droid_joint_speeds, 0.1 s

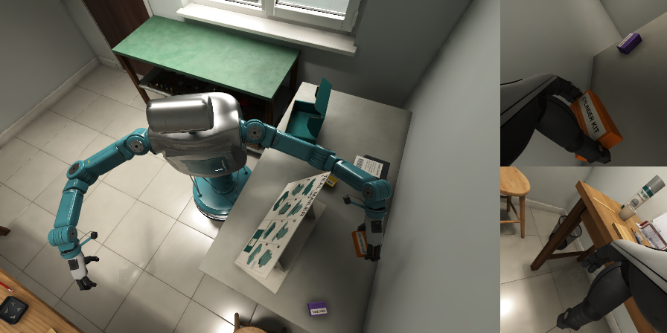R joints 50 70 -26 91 70 -59 5, 602 -478 741, 0 0 -100, 100 9 0, 85, tips 15 -4 124, 21 97 125, 4 97 125. L joints 64 64 -2 70 66 -80 -18, 603 601 874, 11 0 -99, -99 2 -11, 86, tips 15 4 125, 21 -96 125, 4 -97 125. Torso joints 106. Base. Camera 791 226 1805, -51 -2 -86, 7 100 -6

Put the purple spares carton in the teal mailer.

[0.00, 0.00, 0.00, 0.00, 0.00, 0.00, 0.00, 0.11, 0.000, 0.000, 0.000, 0.000, 0.000, 0.000, 0.000, 0.000, 0.000, 0.41, 0.18, -0.02, 0.15, 0.05, -0.38, 0.11, 0.26, 0.000, 0.000, 0.000, 0.000, 0.000, 0.000, 0.000, 0.000, 0.000, 0.000, 0.000, 0.000, 0.00]
